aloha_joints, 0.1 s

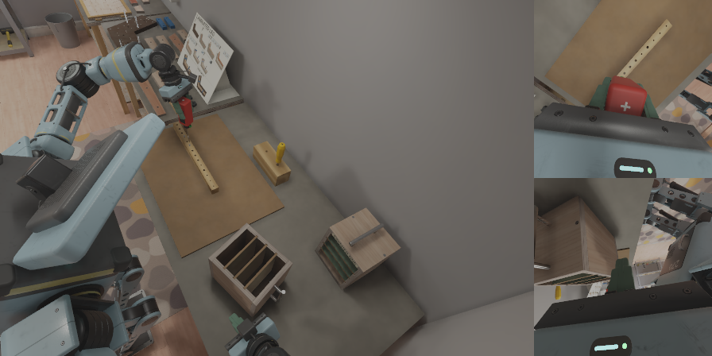R joints 141 91 -94 107 138 -92 105, 386 -380 166, -9 71 -70, -99 -13 0, 0. L joints 152 60 -96 90 113 -91 -27, 554 338 230, 15 -28 -95, -87 -49 0, 42. Torso joints 289. Base. Camera 314 -490 944, 39 47 -79, 85 -52 11
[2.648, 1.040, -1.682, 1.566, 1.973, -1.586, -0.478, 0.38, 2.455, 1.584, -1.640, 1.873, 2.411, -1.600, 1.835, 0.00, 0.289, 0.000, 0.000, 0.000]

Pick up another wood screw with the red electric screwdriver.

[2.650, 1.039, -1.681, 1.565, 1.974, -1.588, -0.477, 0.29, 2.455, 1.585, -1.640, 1.873, 2.411, -1.601, 1.834, 0.00, 0.289, 0.000, 0.000, 0.000]
